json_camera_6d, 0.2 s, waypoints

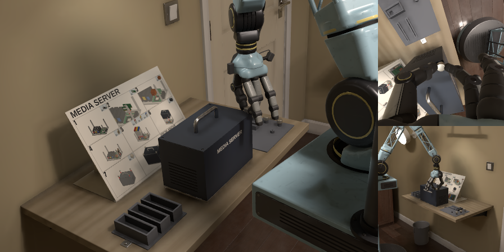R 181 -63 1386, 8 89 46, 49 36 -79, 14, tips 0 -20 175, 30 94 176, 0 17 177, -30 96 176. Base. Camera 796, -8 -88 -46
{"arm": {"position": [0.181, -0.063, 1.386], "rotation": [0.868, -0.286, 0.406, 0.490, 0.364, -0.792], "gripper": 0.014, "thumb": [0.000, -0.020, 0.175], "index": [0.030, 0.094, 0.176], "middle": [0.000, 0.017, 0.177], "ring": [-0.030, 0.096, 0.176]}, "base": [0.000, 0.000, 0.000]}

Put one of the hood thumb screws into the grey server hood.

{"arm": {"position": [0.181, -0.066, 1.384], "rotation": [0.860, -0.292, 0.419, 0.505, 0.358, -0.785], "gripper": 0.000, "thumb": [0.000, -0.014, 0.173], "index": [0.030, 0.094, 0.176], "middle": [0.000, 0.006, 0.173], "ring": [-0.030, 0.095, 0.176]}, "base": [0.000, 0.000, 0.000]}
